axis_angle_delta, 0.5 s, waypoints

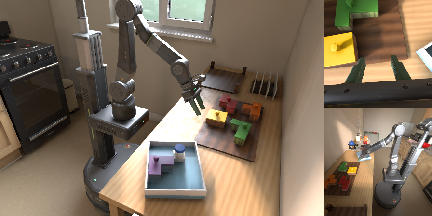R 541 -37 929, 55 -2 -83, -3 -100 0, 52. Base. Camera 765 -932 1487, -37 77 -52, 89 45 3

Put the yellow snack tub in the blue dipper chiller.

position: 4.1 11.3 -2.1; rotation: 0.02 0.01 1.00 20.5
